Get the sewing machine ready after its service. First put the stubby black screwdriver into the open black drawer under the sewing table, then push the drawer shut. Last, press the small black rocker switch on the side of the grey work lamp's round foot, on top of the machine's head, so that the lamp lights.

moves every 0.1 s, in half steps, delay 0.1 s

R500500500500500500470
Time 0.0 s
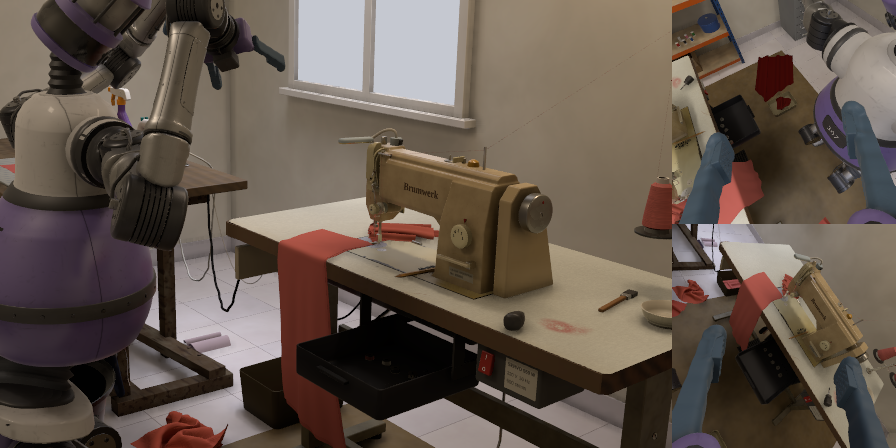C515 R464537639529553580594470486100e436578558 L425526742518562423405489470100e365549810

R510510500499502502500
R528524499498504503500
R551542499498506506500
R571556500498510506500
R580564502495512506500
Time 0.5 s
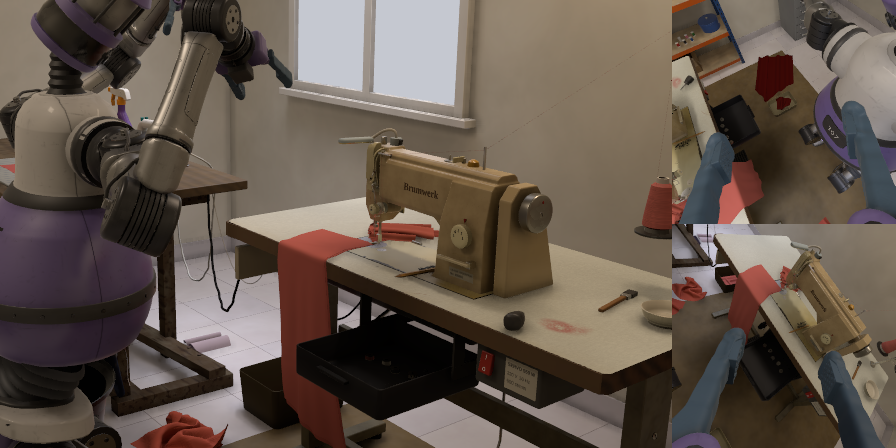C515 R477547639531555577595474481070e432580557 L425526742518562423405489470100e365549810

R583566501494512508500
R585566498497514508500
R586566496497514508500
R585564498494512508500
R587564499494512508500
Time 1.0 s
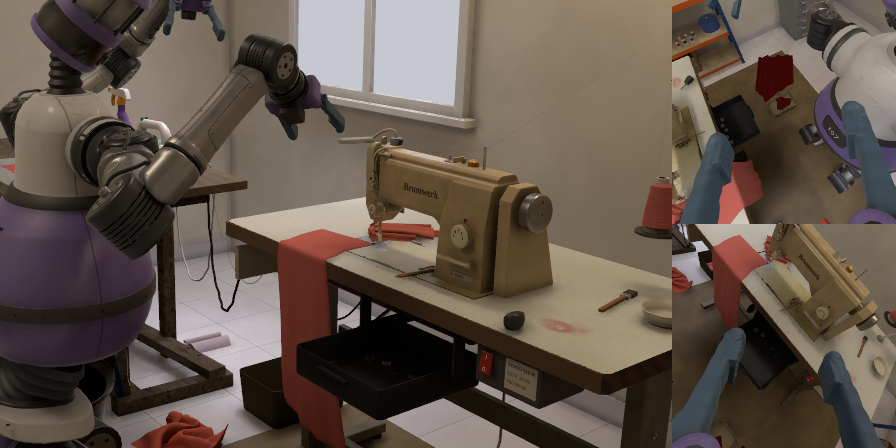C515 R498563638534561572594480473070e431578556 L425526742518562423405489469100e365549810

R587564499495514506500
R586564496495514506500e535492507
R585564498495514506500
R587564499495514509500
R588564498495512509500
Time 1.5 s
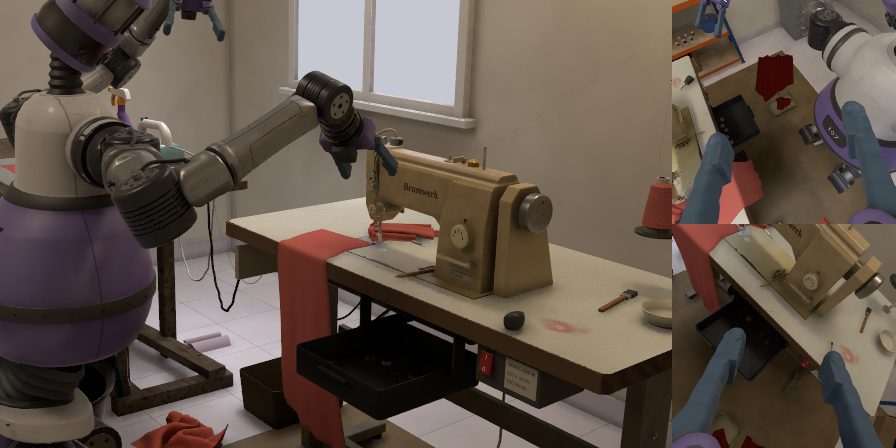C515 R524583638537567564591487461070e441575559 L425526742518562423405489469100e365549810

R588564498495512506500
R587564499495514506500
R586564501495514506500
R587566499495514506500
R586566501495514509500
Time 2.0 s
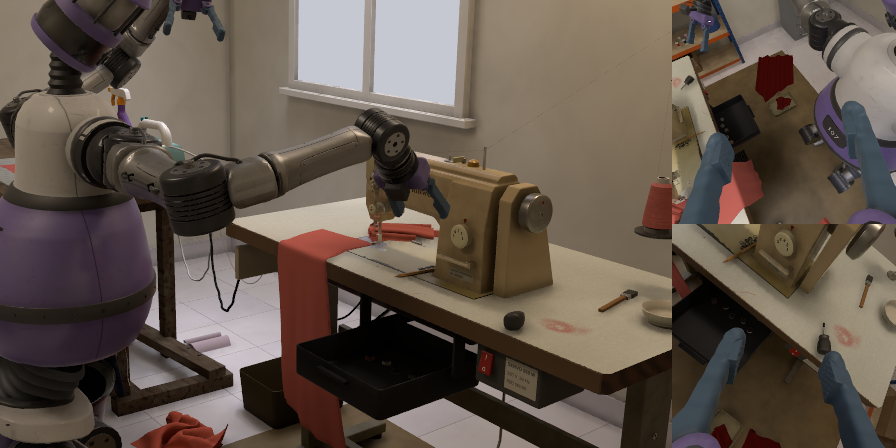C515 R545599637538572558588491453070e455573566 L425526742518562423405489469100e365549810

R584566500495514509500
R583568501495512506500
R582570503495512506500
R582572503495514506500
R580574504495514506500
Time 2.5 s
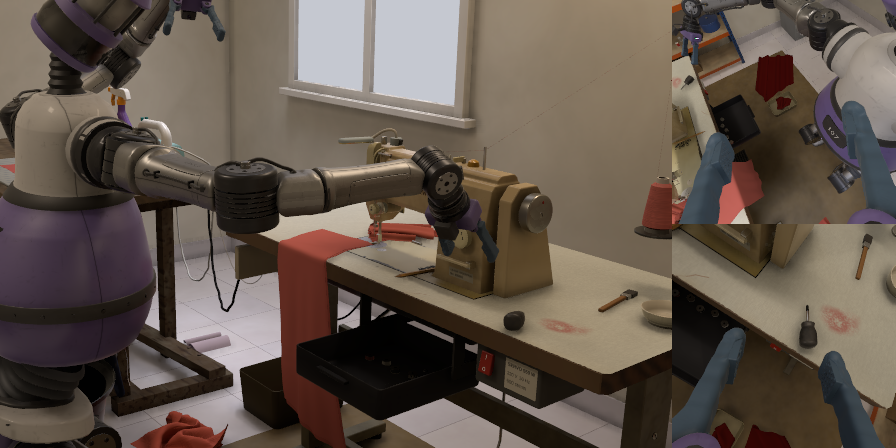C515 R567618637538577550582496443070e472577579 L425526742518562423405489469100e365549810

R575574508497512508500
R562566508495512506500
R545550507496510505500e535512553
R526530505
hold
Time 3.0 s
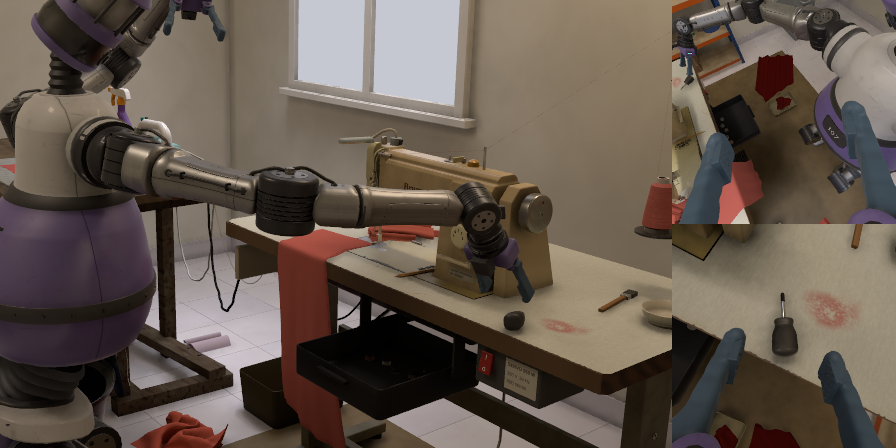C515 R582633639538581545578499437070e483582594 L425526742518562423405489469100e365549810

hold
R500502500
R505518504
R509534507
R514546511500502500500
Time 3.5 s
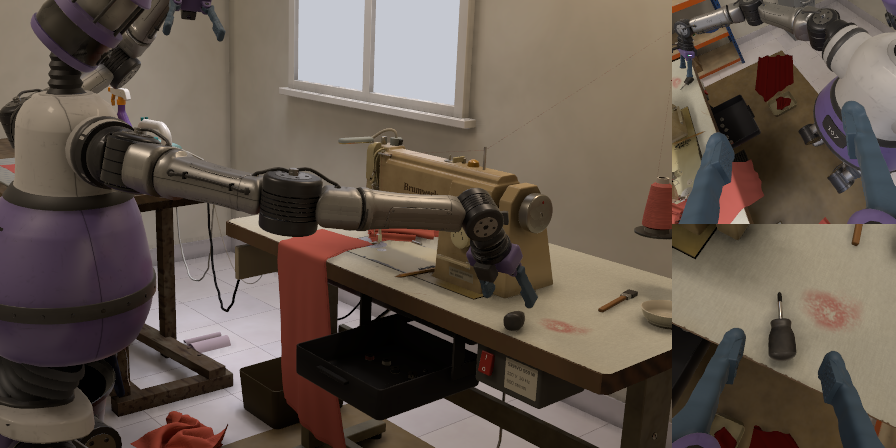C515 R583637640538581545577498437070e484583596 L425526742518562423405489469100e365549810

R514552511
R511544511
R508534509
R507528508
R505524506
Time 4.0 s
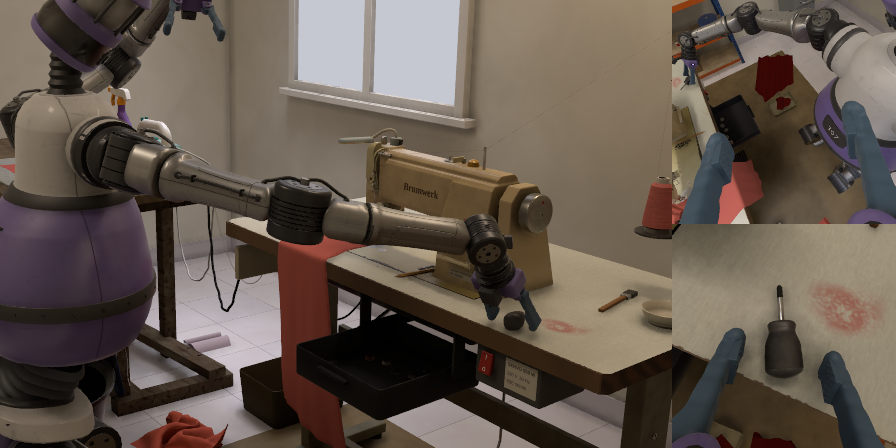C515 R586649642538581544577498436070e487588603 L425526742518562423405489470100e365549810

R503514502
R502508501
R502508501497500500460
R502508501497500500460
R502508501498500499460
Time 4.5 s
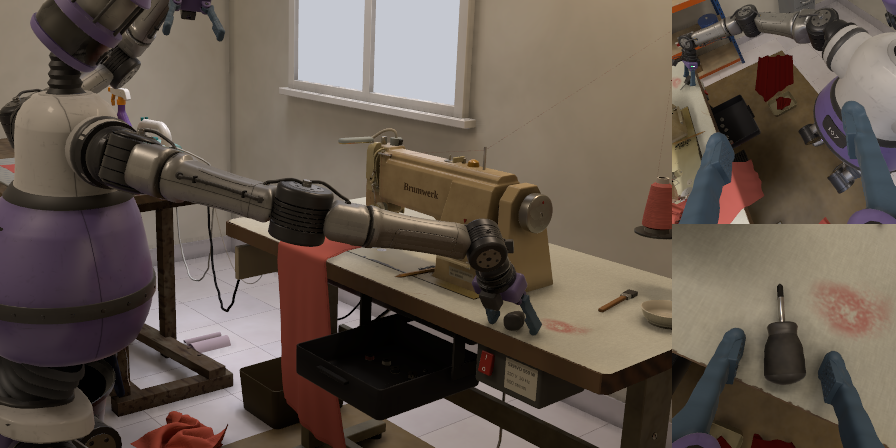C515 R586649643537581545577499437049e488589605 L424526742518562423405489470100e365549810

R505508497498502499460
R505508497498502499464
R502508497
R501500496
R498486493
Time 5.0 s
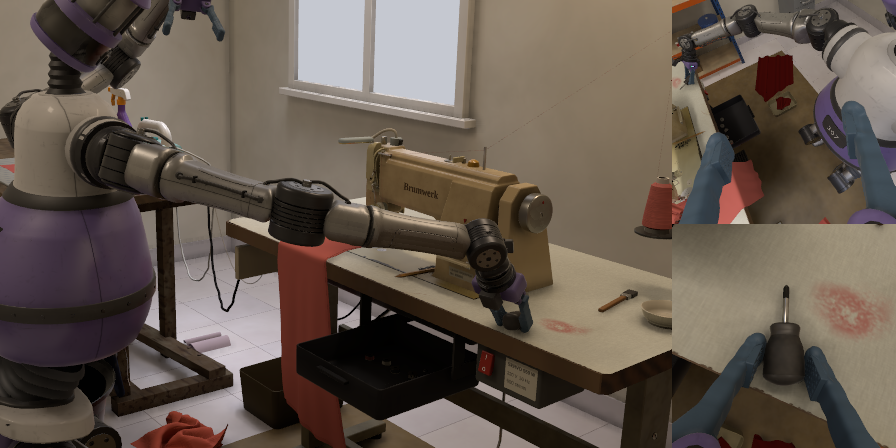C515 R586649643538581544577499436035e488589605 L425526742518562423405489470100e365549810

R496466489
R491448488
R490448490
R492460494
R495476496
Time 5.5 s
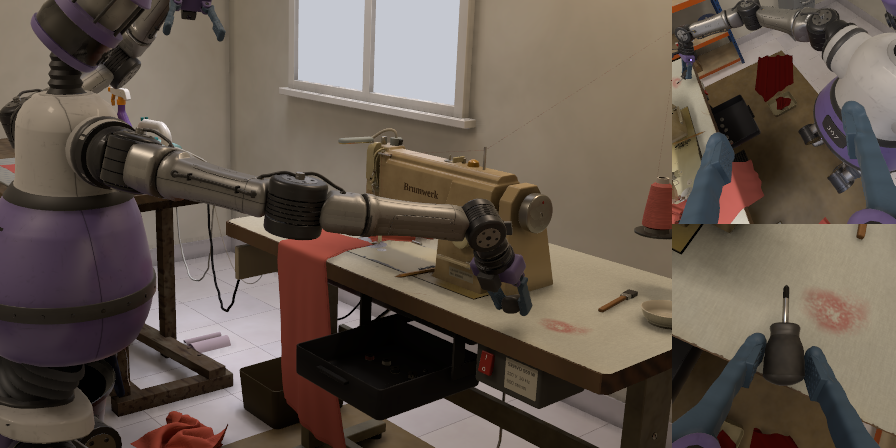C515 R584639640538581544577498436035e485584598 L425526742517562423405489470100e365549810

R498488499
hold
hold
hold
R484502498500508500500
R466502499500516500500
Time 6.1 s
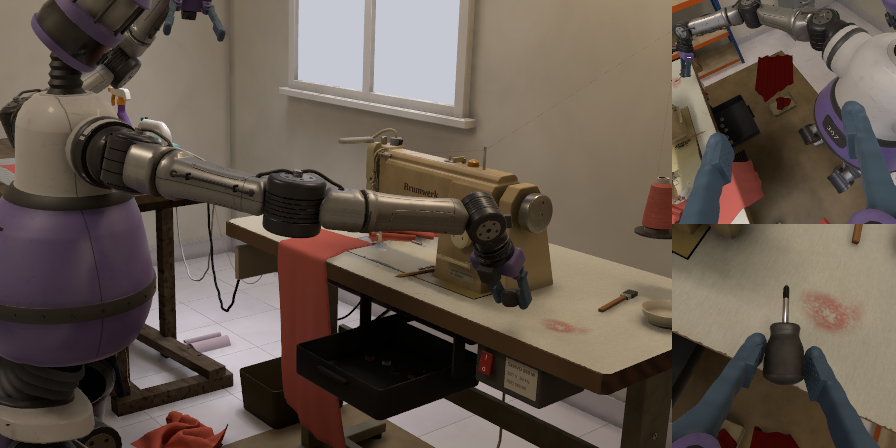C515 R584637640539581544576498435035e484583596 L425526742517562423405489470100e365549810

R447502499500524500500
R435504502500532503500
R428508507500534503500
R426512513502534501500
R428516517503534502500
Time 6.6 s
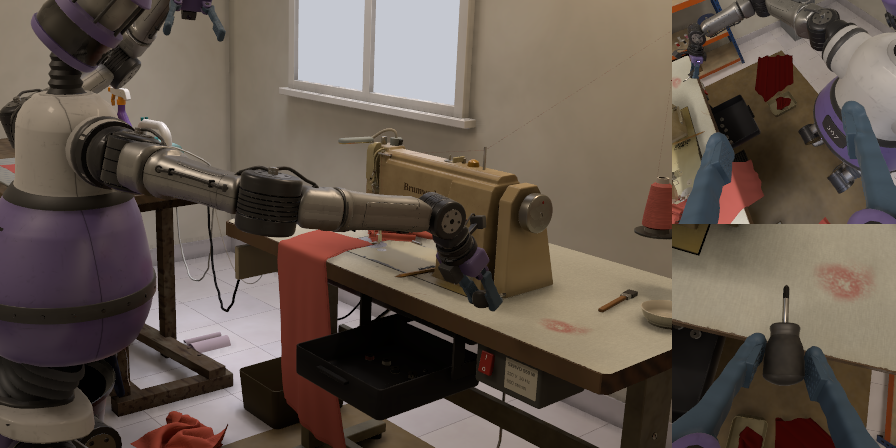C515 R567639641549582531556498417035e473579580 L425526742517562423405489470100e365549810

R430518521502536504500
R430522524500536503500
R432526528500536503500
R435530531500536503500
R440532534500536503500
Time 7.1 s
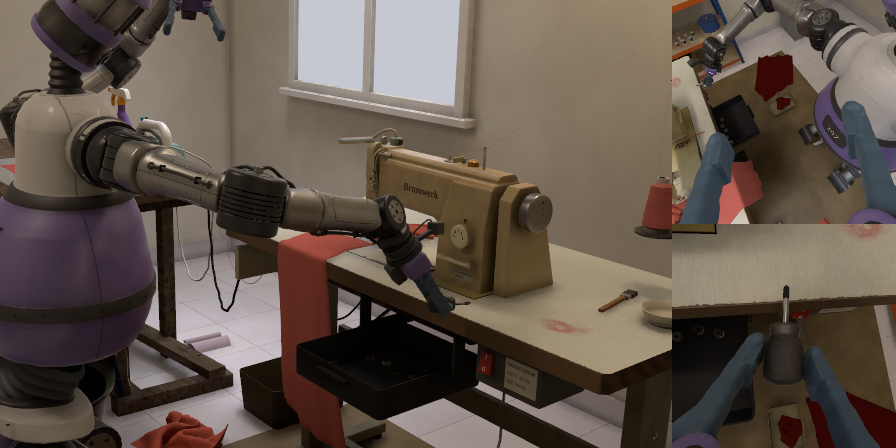C515 R546646648555582512523500403035e471579578 L425526742517562423405489470100e365549810

R442534538502536501500
R444538540500536500500
R447542542499536502500e541520552
R450546545500536503500
R456548547502536501500
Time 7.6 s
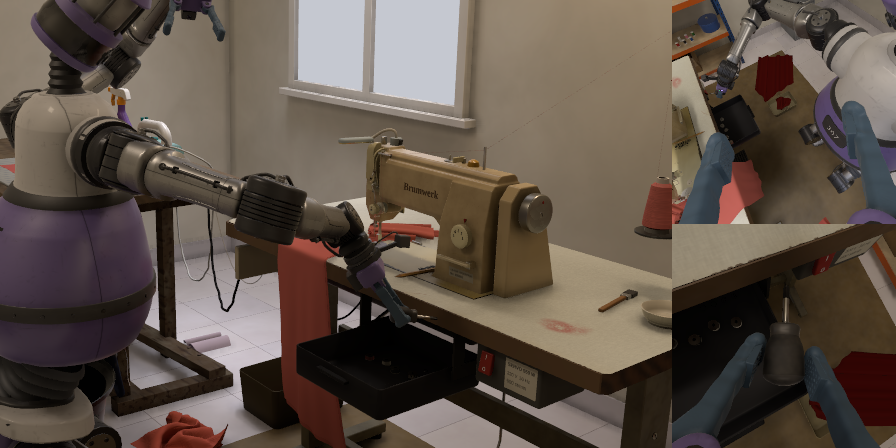C515 R533655658556583495492500400035e480584590 L425526742517562423405489470100e365549810

R459556546502536501500
R464560546500536503500
R470566545499534502500
R483572538500530500500
R496578528502526501500e510544566
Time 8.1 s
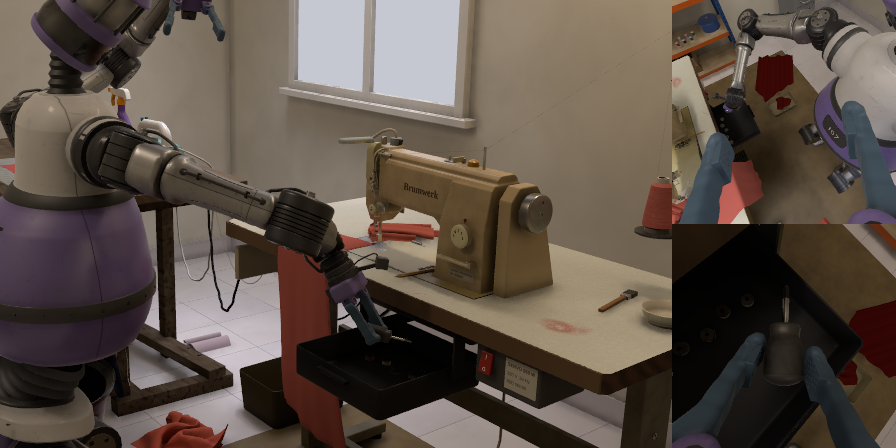C515 R523672671550584478460499408035e488598611 L425526742518562423405489469100e365549810

R506580512502516501500e503534545
R511576499e497530526
R511558493
R508542493
R507532498
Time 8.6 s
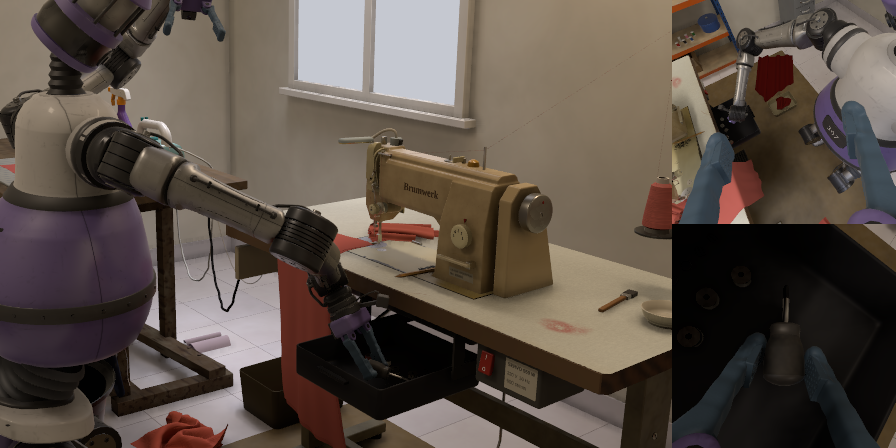C515 R525691673547584473451500413035e488605619 L425526742518562423405489469100e365549810

R504526498500500500524
R504514498
R501504498
hold
hold
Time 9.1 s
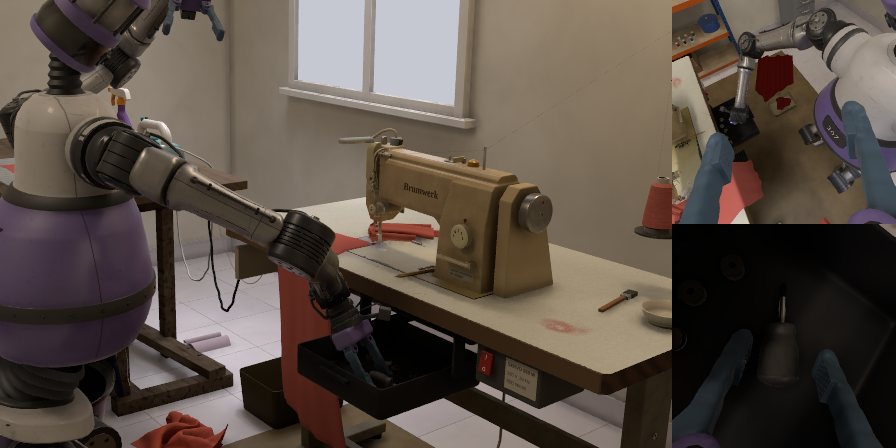C515 R526695672548584473451500413058e488607620 L425526742518562423405489470100e365549810

hold
R496482505
R491456505
R487430507
R479420507502500501460
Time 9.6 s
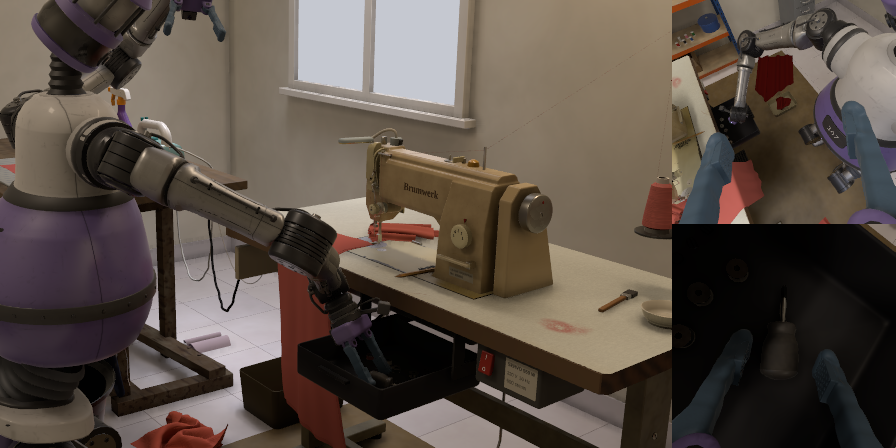C515 R524687673548584473451500413059e488604617 L425526742517562423405489470100e365549810

R456436488506502502460
R431458464513506503460e489466436
R415480449518506504460
R411492445519506505465
R409502444522508504500
